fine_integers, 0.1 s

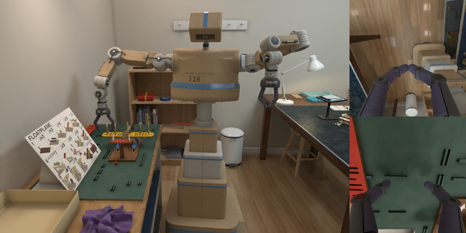R 146 -634 60, 2 3 -100, -9 100 2, 68, tips 0 -43 146, 0 41 147. L 346 320 298, 0 0 -100, 0 -100 0, 0, tips 0 9 145, 0 -5 146. Base. Camera 1678 14 667, -94 -12 -31, -12 99 -1
14648,-63369,5953,-1387,31123,392,6809,0,-4320,14642,0,4148,14671,34629,32013,29809,-31409,4,27,0,0,857,14498,0,-493,14622,0,0,0

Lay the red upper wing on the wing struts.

12752,-68280,5675,-1522,31007,177,7210,0,-4478,14635,0,4435,14643,34643,32019,29782,-31407,1,31,18,0,632,14409,0,-83,14413,-7,-1,-1
